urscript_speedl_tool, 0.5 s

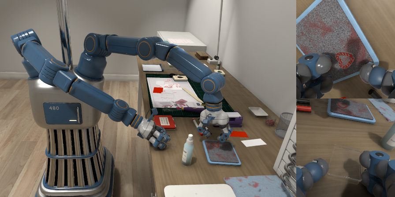R 96 569 793, 88 42 -22, -15 -19 -97, 39, tips 0 -33 115, 15 26 117, -16 31 118. L 295 534 775, 17 98 -14, -83 21 52, 32, tips 0 28 108, 15 -26 109, -15 -27 109. Camera 1345, 2 44 90, 100 -5 0

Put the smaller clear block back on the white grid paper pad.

speedl(in_tool([0.000, 0.000, 0.000, 0.00, 0.00, 0.00]), a=5) # right
rq_move(200) # right
set_thumb([0.000, 0.000, 0.000]) # right
set_index([0.000, 0.000, 0.000]) # right
set_middle([0.000, 0.000, 0.000]) # right
speedl(in_tool([0.068, 0.100, -0.070, -0.28, -0.07, -0.37]), a=5) # left
rq_move(181) # left
set_thumb([0.000, 0.000, 0.000]) # left
set_index([0.000, 0.000, 0.000]) # left
set_middle([0.000, 0.000, 0.000]) # left
